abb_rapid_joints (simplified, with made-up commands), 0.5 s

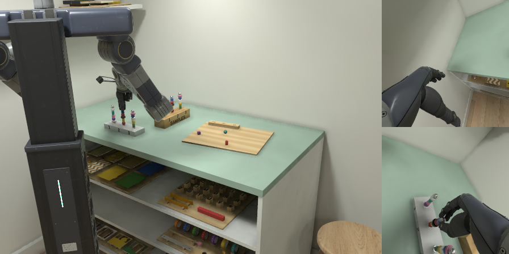R joints 54 33 -73 99 16 -73 27, 524 -201 121, 0 0 -100, 100 -1 0, 6, tips 15 36 125, 25 57 126, 7 57 125, -10 41 58, -21 40 53. L joints -44 41 52 112 -24 -98 -24, 495 182 246, 0 0 -100, -100 0 0, 96, tips 15 12 123, 21 -106 124, 4 -106 125, -13 -107 122, -28 -104 102. Torso joints 661. Base. Camera -1255 -245 683, 92 -15 -36, -17 -98 -2
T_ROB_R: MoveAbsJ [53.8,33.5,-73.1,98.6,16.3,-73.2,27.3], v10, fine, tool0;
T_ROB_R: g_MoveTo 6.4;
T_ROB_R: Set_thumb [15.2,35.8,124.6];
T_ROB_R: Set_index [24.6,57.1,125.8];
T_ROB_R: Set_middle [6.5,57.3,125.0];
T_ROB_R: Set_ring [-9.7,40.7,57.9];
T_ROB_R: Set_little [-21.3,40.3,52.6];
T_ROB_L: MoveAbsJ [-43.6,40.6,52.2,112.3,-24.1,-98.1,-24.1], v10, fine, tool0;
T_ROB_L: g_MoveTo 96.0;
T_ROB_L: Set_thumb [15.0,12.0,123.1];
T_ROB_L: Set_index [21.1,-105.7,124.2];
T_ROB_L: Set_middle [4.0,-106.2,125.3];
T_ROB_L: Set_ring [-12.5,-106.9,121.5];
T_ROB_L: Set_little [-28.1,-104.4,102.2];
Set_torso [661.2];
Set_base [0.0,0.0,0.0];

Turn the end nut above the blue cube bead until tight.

T_ROB_R: MoveAbsJ [38.0,32.0,-65.3,95.6,-2.3,-89.8,59.5], v150, fine, tool0;
T_ROB_R: g_MoveTo 0.0;
T_ROB_R: Set_thumb [19.3,58.2,116.4];
T_ROB_R: Set_index [21.5,46.0,121.9];
T_ROB_R: Set_middle [5.9,47.1,120.3];
T_ROB_R: Set_ring [-10.6,42.0,56.4];
T_ROB_R: Set_little [-21.3,41.3,51.6];
